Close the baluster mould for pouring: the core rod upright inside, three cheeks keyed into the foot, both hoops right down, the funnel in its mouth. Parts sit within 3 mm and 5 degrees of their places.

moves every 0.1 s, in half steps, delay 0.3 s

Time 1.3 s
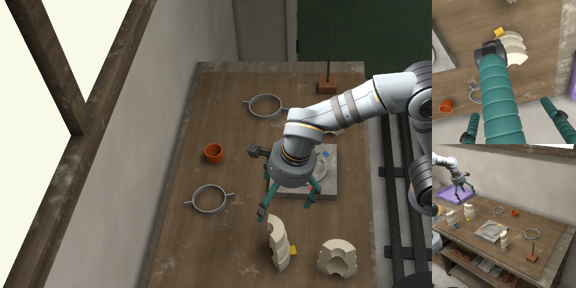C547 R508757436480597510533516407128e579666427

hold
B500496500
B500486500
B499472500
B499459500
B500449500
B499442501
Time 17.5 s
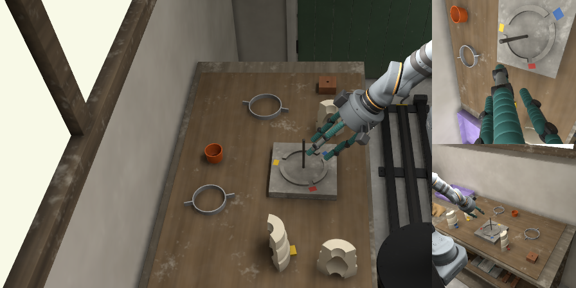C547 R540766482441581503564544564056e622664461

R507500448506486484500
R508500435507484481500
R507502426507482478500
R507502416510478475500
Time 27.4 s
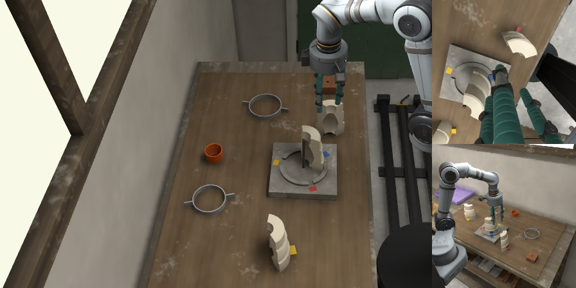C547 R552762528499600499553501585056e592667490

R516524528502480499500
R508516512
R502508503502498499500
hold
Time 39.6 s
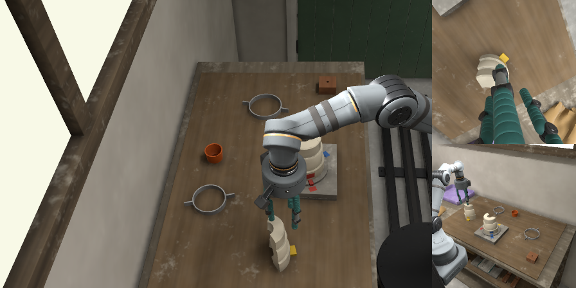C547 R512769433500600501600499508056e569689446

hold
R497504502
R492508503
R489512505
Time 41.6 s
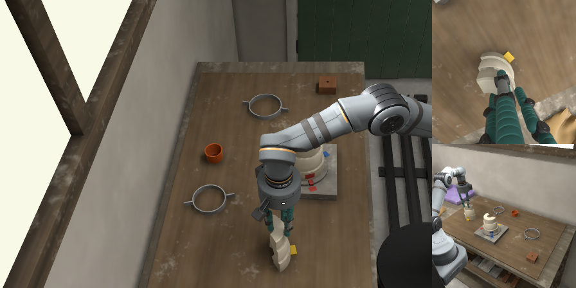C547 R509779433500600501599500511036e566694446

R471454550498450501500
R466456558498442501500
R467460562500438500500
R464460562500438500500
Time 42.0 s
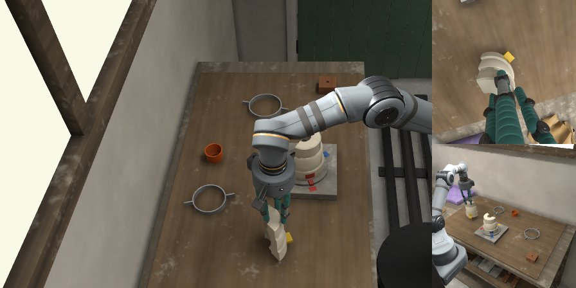C547 R505771439500600501595500532036e564692449

R464460562498438501500
R467460562498438501500
R467460562498436501500
R468462561498436501500
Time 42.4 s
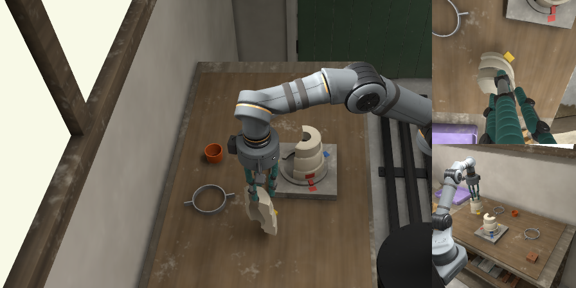C547 R498763452500600500570499571036e557690460

R471464562498438501500
R484476560498438501500
R502490561498436501500
R522502560500436500500
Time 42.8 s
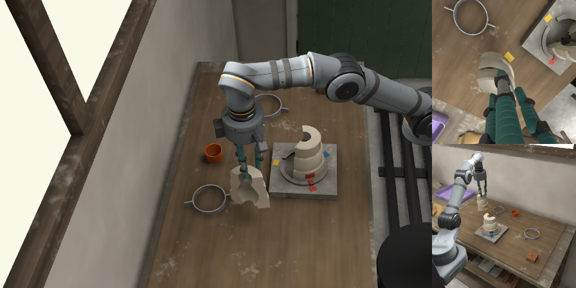C547 R490755466501600500529500596036e549692472

R537512560501438502500
R545520561500438500500
R549522561502438499500
R550524563502438499500e541466526
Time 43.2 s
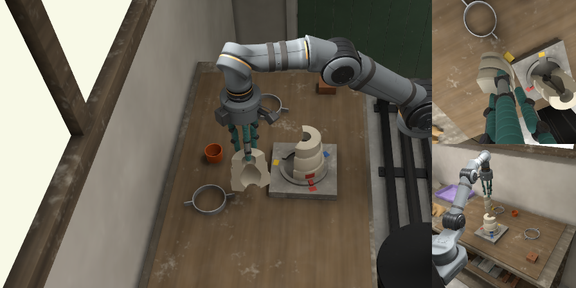C547 R492754479500600499481501598036e549690482

R549524561501438497500
R548524559501436497500
R548524559502438499500
R550522551500446500500
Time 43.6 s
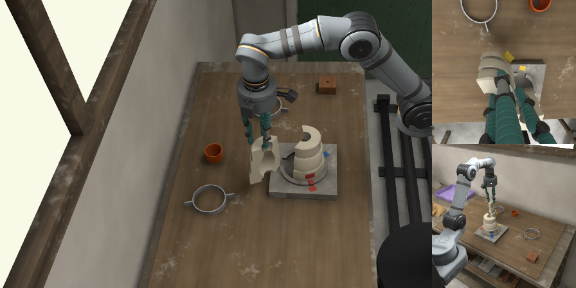C547 R502760493499600498438501578036e560678489

R551518538501456497500
R548516519501470497500
R541512504501482497500
R529506497
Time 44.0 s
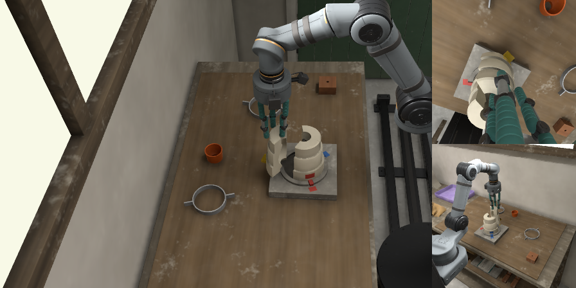C547 R512765505499600498411500545036e568673496

R518502495
R509500496
hold
hold
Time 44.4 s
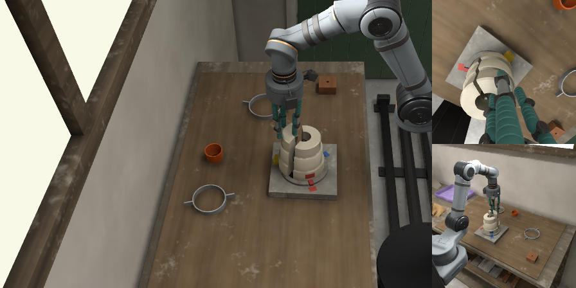C547 R520768506501600498406501534036e573671497

hold
R504498499
R509498499
R513496498
R513496498
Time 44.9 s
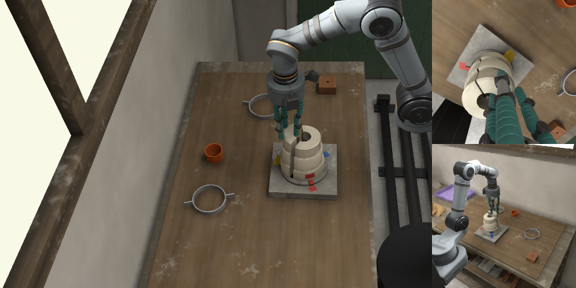C547 R521768506501600498406502534036e573670497

R510498501
R504500499
hold
R502500499
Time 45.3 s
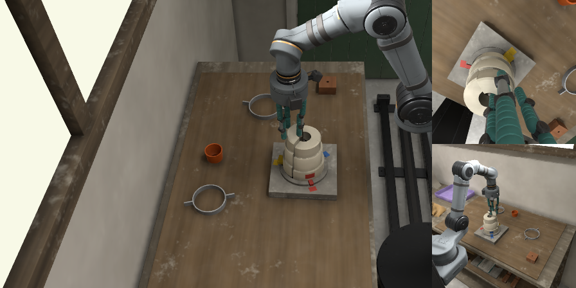C547 R523768505501600498406501534036e575669496

R502502499
R500504500
R500506500
R500506500
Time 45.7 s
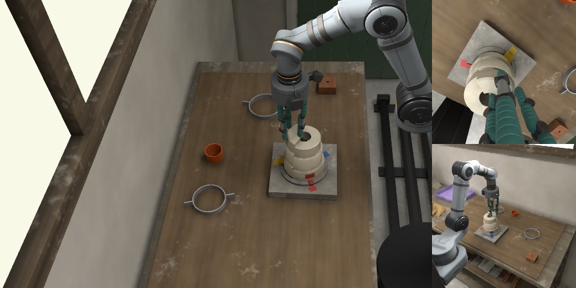C547 R523769505501600498406502534036e575669496

R501506502
R498506501
hold
R500500500
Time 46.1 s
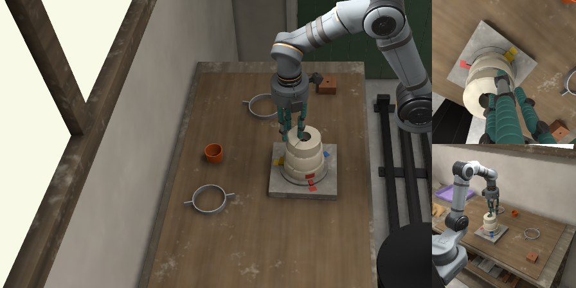C547 R523771505501600498406502534036e575670497

hold
hold
hold
R501502502498500501515
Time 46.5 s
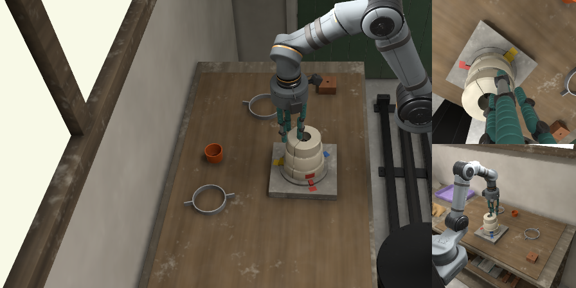C547 R523772505501600499406502534036e574670497

R501502502498500501508
hold
hold
R499498498
R501492497
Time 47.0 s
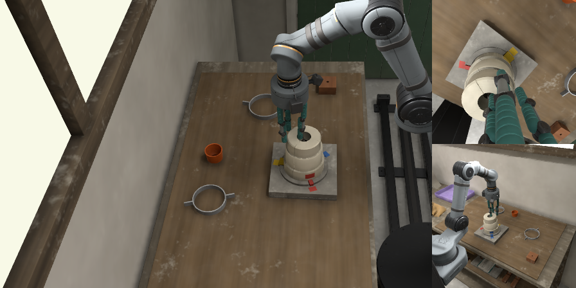C547 R523772505501600498406502534041e574670497

R500484500
R501474504
R499468513500502500540
R494474530500506500540
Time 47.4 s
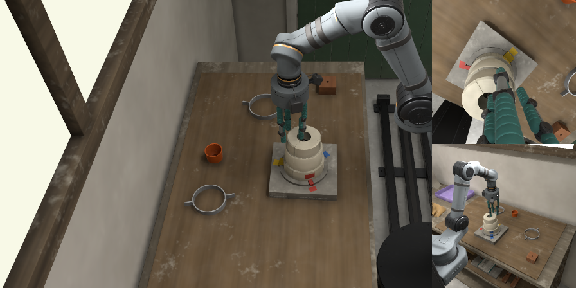C547 R523771505501600498406502534044e574670497

R486488552500510500540
R483508576502514499540
R480522594502518499540
R477530601500520500540
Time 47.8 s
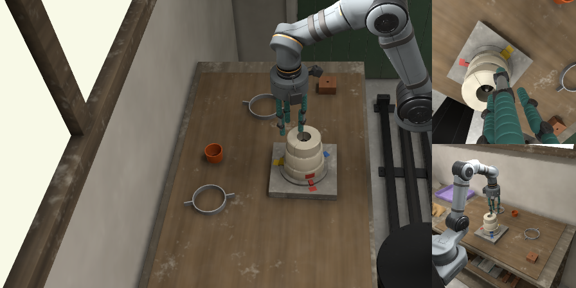C547 R523765508501600498407501536048e576669498

R477532601501520502540
R478538598501520502540
R479544592501520502537
R480552590502520503500
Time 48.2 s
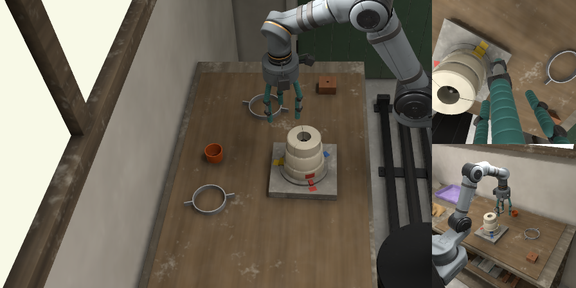C547 R518769527502600498412502547082e569673510

R479558588502520503500
R479562585501518502500
R481566584501518502500
R480566582502520503500
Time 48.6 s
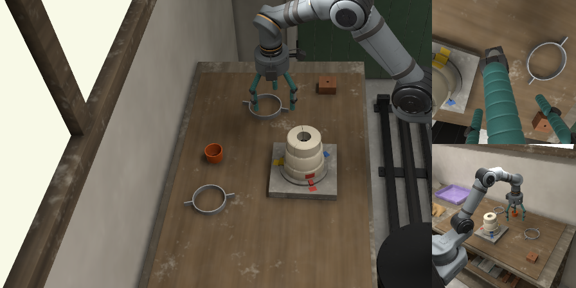C547 R514778548501600498420502560117e562682523

R479564578502518503500
R483560566502514503500
R486552552504512502500
R491536530504508502500
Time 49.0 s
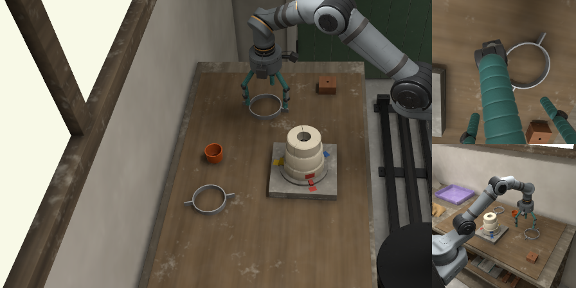C547 R510793566501600498430502572128e555695538

R493522512
hold
hold
R498500501
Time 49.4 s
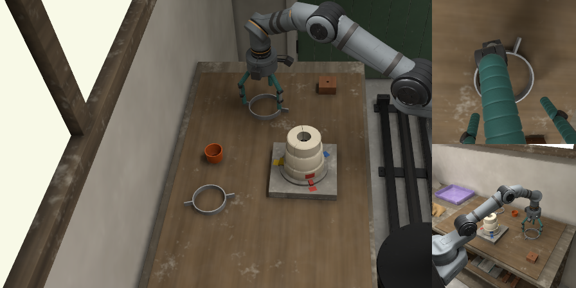C547 R507804578501600499437501577128e552708546

hold
hold
R502508499
R503520498
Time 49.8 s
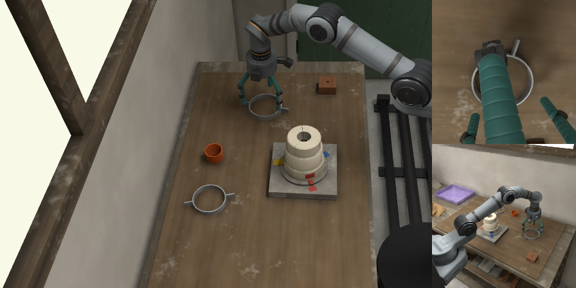C547 R507805578500600500437500578128e551708546

R503530498
R502534499
R500530500
R500522500498500501460
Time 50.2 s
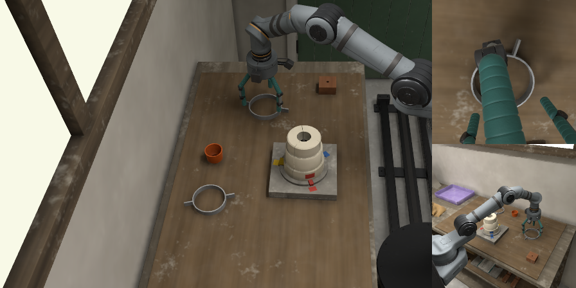C547 R507807578500600500437500578128e551709546

R500512500500500500460
R500506500500500500460
R497502499500500500460
R500500500500500500460
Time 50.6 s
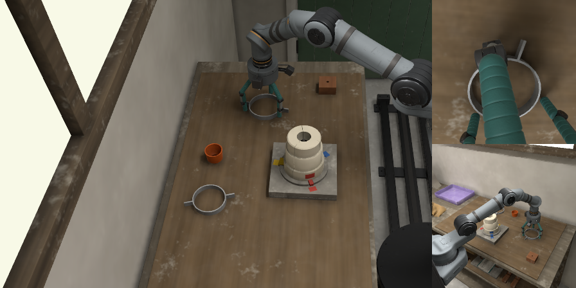C547 R508813578500600499437500578127e550712547

R500502500500500500490
R500502500500500500490
R500502500500500500490
hold
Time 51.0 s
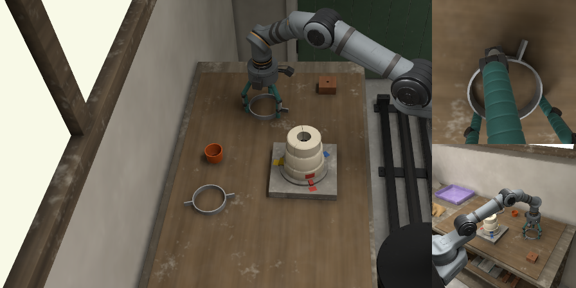C547 R508814578500600499437501578114e550713547

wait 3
R500492500
R500482500
R501462497501502502500
R503444493500506500500
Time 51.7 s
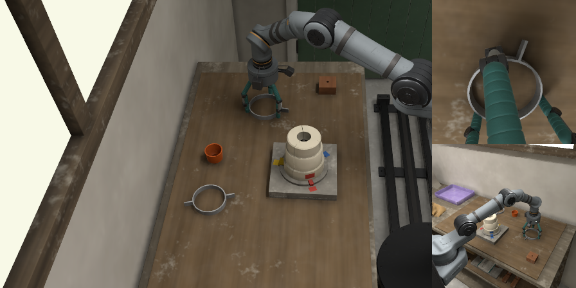C547 R508814578500600499437501578113e550713547

R507428478500514500500
R512424463500522500500
R517424446499530498500e519438445
R523426433499538498500
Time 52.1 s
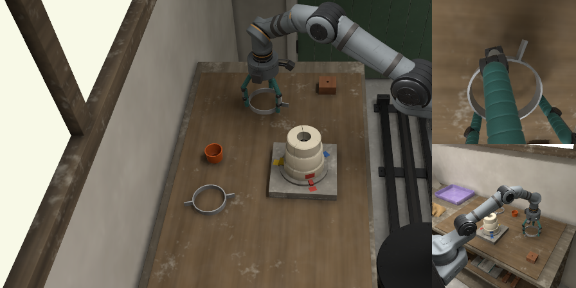C547 R508805577499600500440500580114e552708546

R523426425499542498500
R525426424499542498500
R526426426498542497500
R526428426498544497500
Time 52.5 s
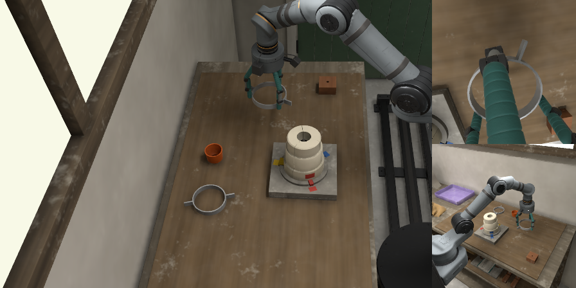C547 R512788564498600500461499592113e557693535

R525434421499544498500
R526444419497544499500
R528458415497544499500
R529476409499542498500
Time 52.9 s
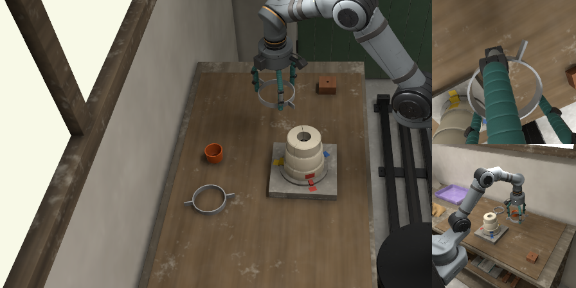C547 R517773549499600500493500600113e564680520

R529492402499542498500
R531502398499542498500
R531506401499542498500
R530508407499540498500
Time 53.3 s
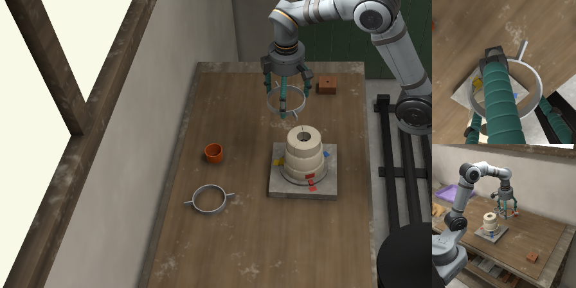C547 R523765530498600500526500597113e573672505

R525510424497532499500
R518514443497524499500
R511514466499514498500
R505510485500506500500
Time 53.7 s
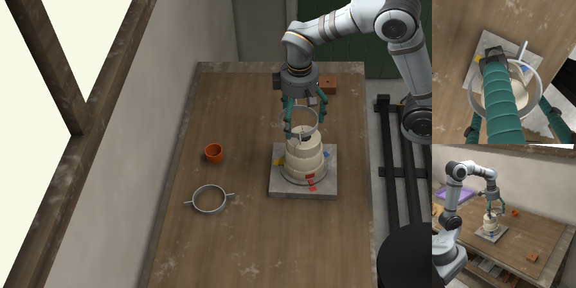C547 R530767509499600501554500584113e581669490

hold
R500500500
hold
hold
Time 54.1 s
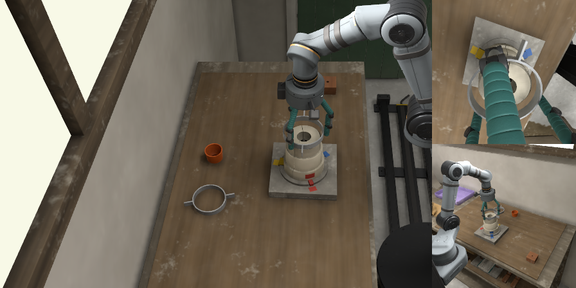C547 R532769502499600500562501578113e583668485

R503508501
R503520501
R502538499
R501548497
R502544499
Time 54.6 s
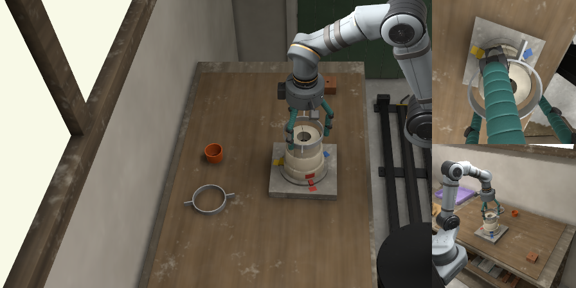C547 R532770502499600500562501579113e582668486

R500532500
R500524500
R500520500
R498516501
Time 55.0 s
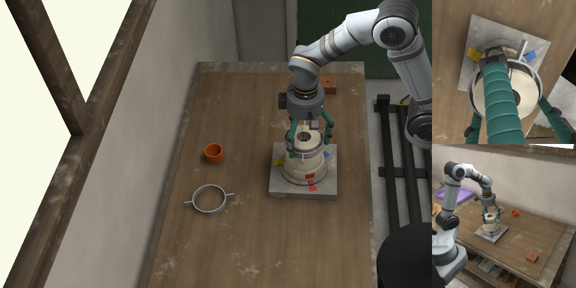C547 R532779502499600500562501578113e578670487

R500516500
R500516500
R500518500
R500522500
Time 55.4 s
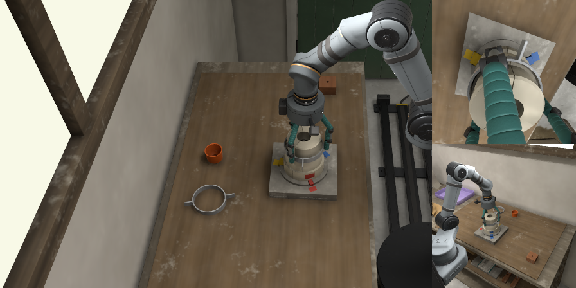C547 R532784502499600500562501578113e576672487

R500526500
R500528500
R498528501
R498522501
